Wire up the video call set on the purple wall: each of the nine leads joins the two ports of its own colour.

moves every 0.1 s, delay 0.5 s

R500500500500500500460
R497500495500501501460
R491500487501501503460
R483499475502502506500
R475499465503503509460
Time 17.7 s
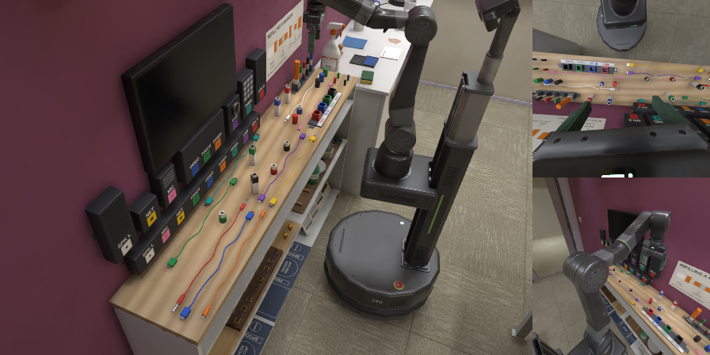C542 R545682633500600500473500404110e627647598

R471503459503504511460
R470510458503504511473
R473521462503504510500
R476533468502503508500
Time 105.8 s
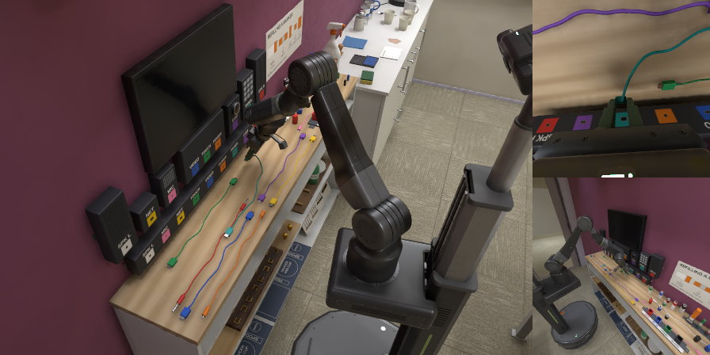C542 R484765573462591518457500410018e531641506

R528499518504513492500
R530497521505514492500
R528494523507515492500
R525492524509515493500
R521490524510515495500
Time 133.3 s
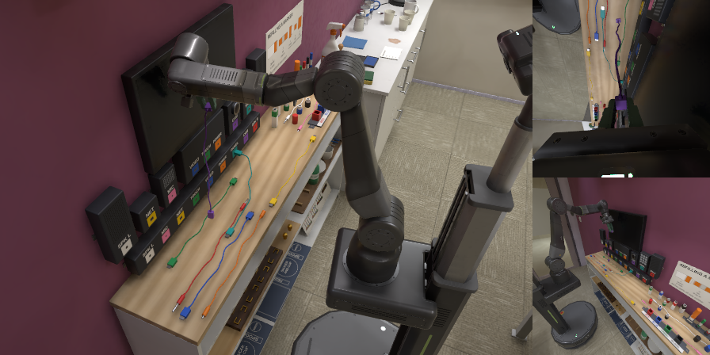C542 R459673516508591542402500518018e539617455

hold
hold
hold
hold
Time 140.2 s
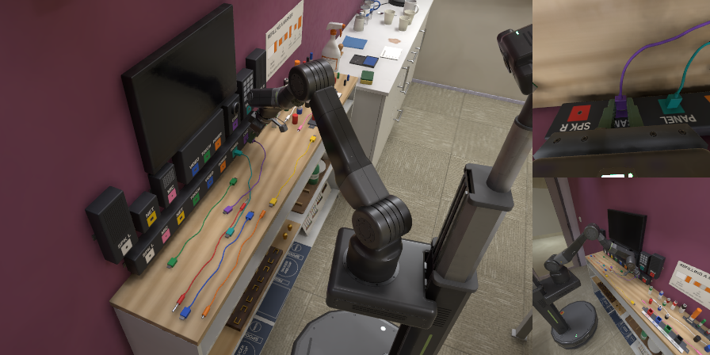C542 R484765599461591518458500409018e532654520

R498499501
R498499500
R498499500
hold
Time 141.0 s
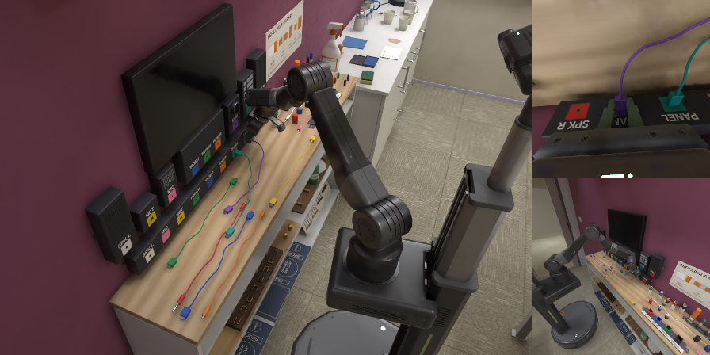C542 R483765600462591517458500409018e530655520

R500499499
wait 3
R501497498
R504489497
R508481494
R513474486500497500500
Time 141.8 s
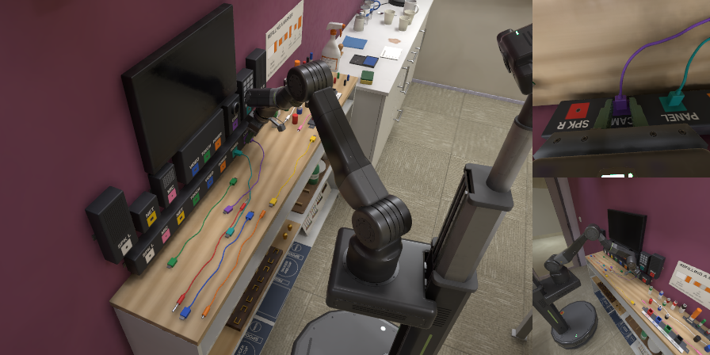C542 R483765600462591518458500409028e530655520

R515473477500493500496
R512486467500487500500
R505502458500483500500
R497508451500483500500
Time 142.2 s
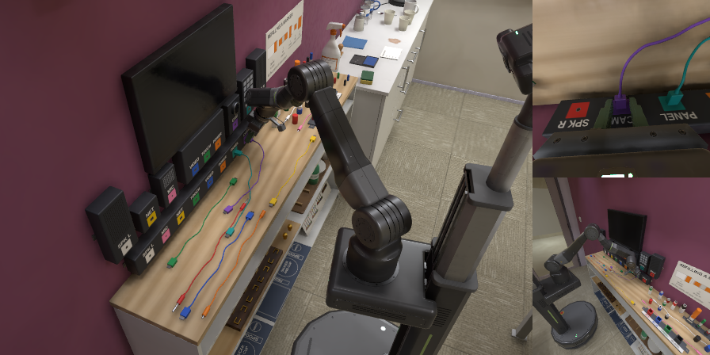C542 R483764599461590518458500409028e531653519

R491505447500484500500
R486502446500485500500
R484500447500487500500
R483499447500487500500
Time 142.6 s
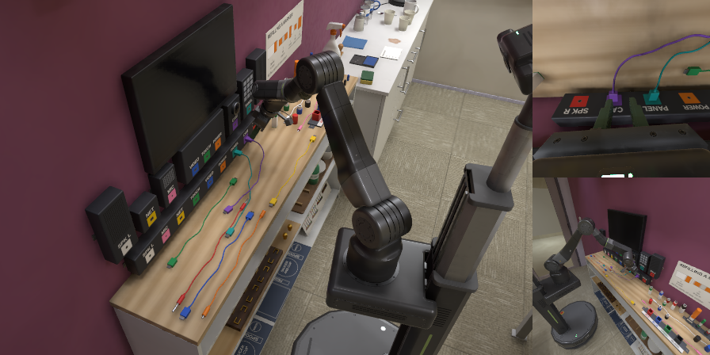C542 R488755591459590514468500405024e536644513

R483499447500487500500
R483499447500488500500
R483499447500488500500
R483499447500487500500
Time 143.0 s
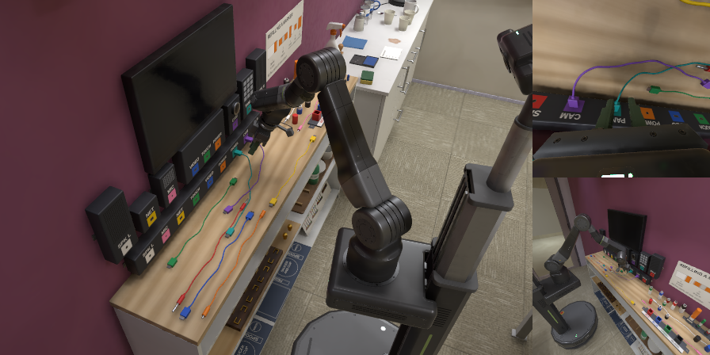C542 R485758569457590504491501400024e535638505

R483500447500487500500
R483499447499487500500
R483499447499488500500
R484499447500488500500
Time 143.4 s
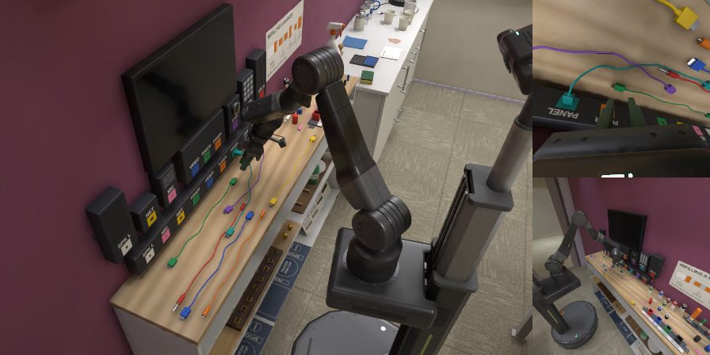C542 R478758549457590498508501400024e532633495

R484499447500487500500
R483499448500487501500
R483499448500488500500
R484499447500488500500
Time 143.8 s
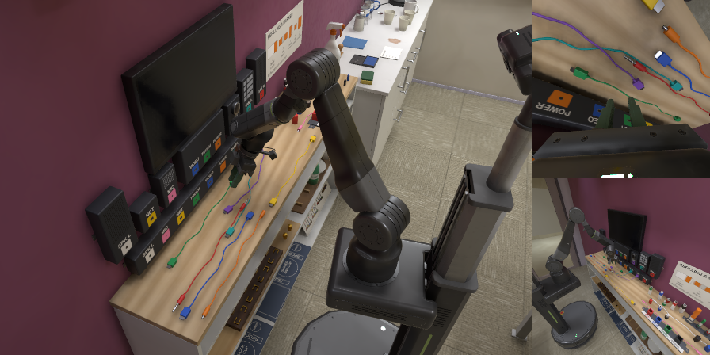C542 R469758524459590489529501404024e528630485

R484499447500487500500
R484499448499487500500
R484499448499488500500
R484500448500488501500
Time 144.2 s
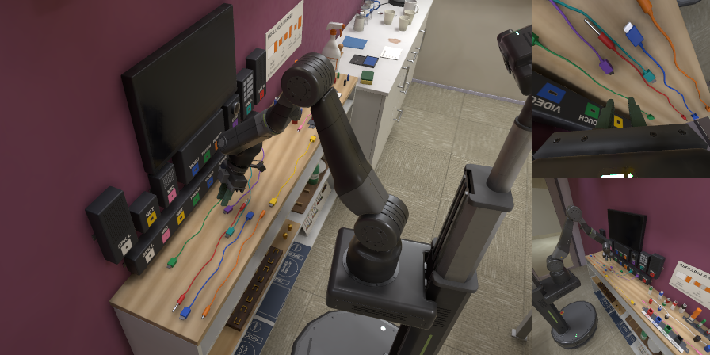C542 R463758504462591482544501410024e524629475

R484499448500487501500
R484499448500487500500
R484500449500488500500
R484501449500487500500
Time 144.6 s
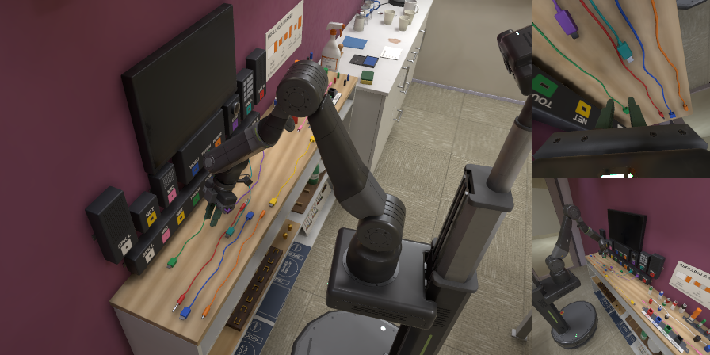C542 R454758479466591475562501421024e520628465

R485503449499487500500
R486509452499488501500
R488514457500488501500
R491515467500490500500
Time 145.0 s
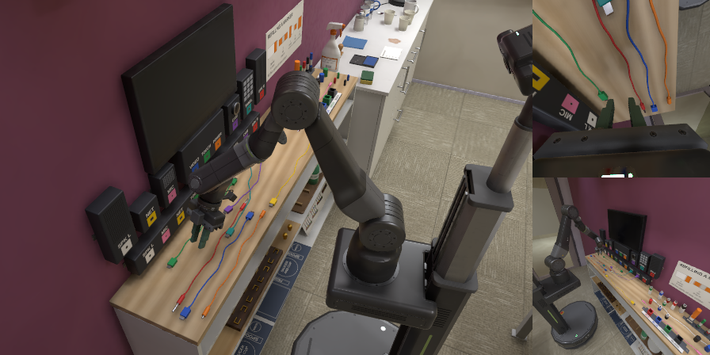C542 R447758457471591469575501434024e516629454

R494512478499493500500
R498506489
hold
hold
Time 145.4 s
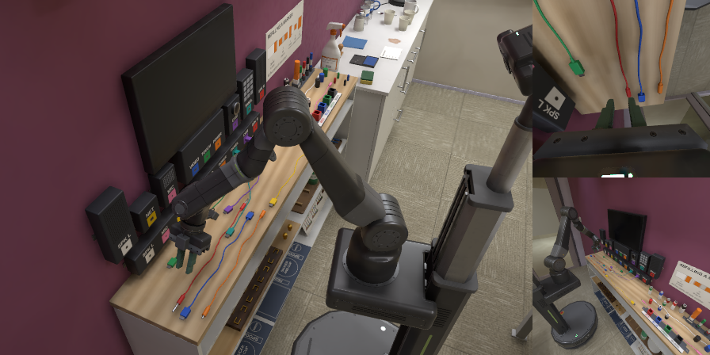C542 R440760435478591464586501449024e510633444

hold
hold
hold
R501499501
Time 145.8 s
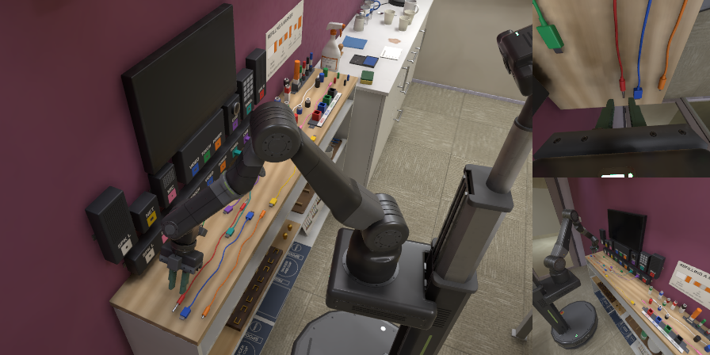C542 R437766424482591462591501459024e505638439

R501499502
hold
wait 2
R502508500
R503516500500500499500
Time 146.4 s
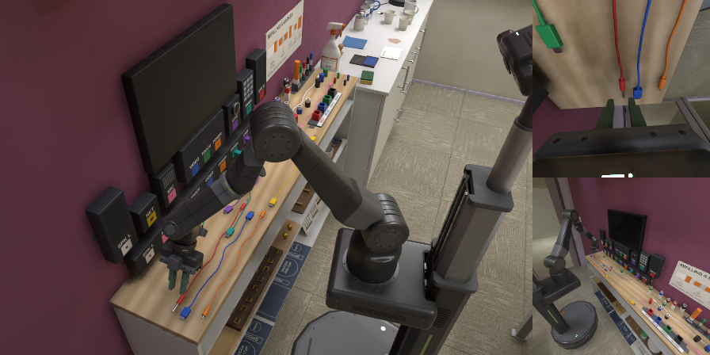C542 R437766424482591462591501459024e505638439

R504520500
R503520500
R503518500
R502515500
R501508500
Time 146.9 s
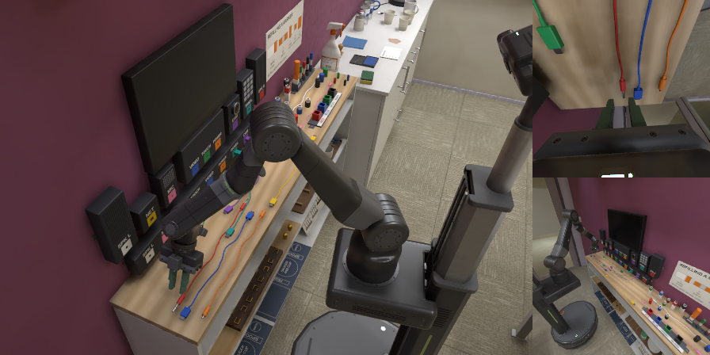C542 R437767425481590462591501459024e504639439

hold
R501499501
R501499501500500500475
hold
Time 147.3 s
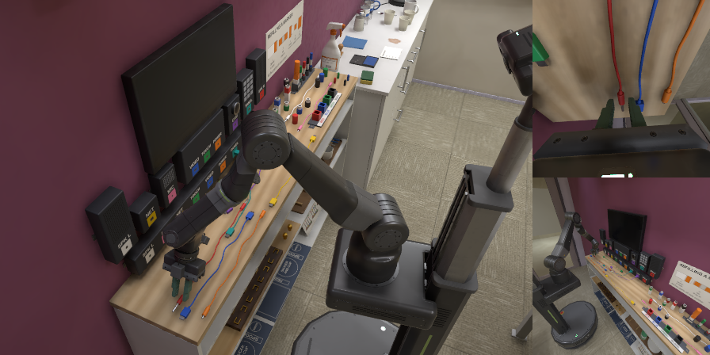C542 R438776425482591462591500459024e499644439

hold
hold
hold
hold
